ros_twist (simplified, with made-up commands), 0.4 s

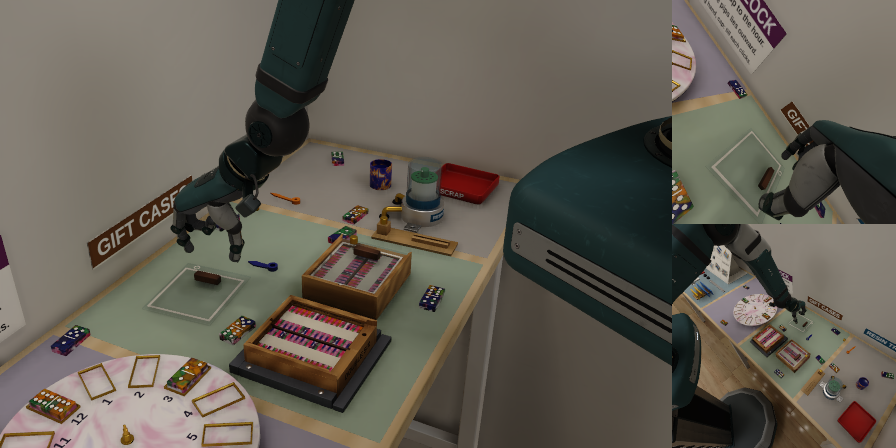R 582 267 77, 10 -11 -99, 80 60 1, 36, tips 15 12 125, 15 83 126, 7 44 74. Base. Camera -210 597 599, 72 -49 -50, -57 -82 0

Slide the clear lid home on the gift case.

twist: {linear: {x: 0.060, y: 0.003, z: -0.069}, angular: {x: -0.07, y: 0.00, z: 0.06}}
gripper: {position: 0.030}
thumb: {thumb_x: 0.001, thumb_y: 0.001, thumb_z: -0.001}
index: {index_x: 0.001, index_y: -0.001, index_z: -0.001}
middle: {middle_x: -0.001, middle_y: 0.000, middle_z: 0.000}
cmd_vel: {linear: {x: 0.000, y: 0.000}, angular: {z: 0.000}}
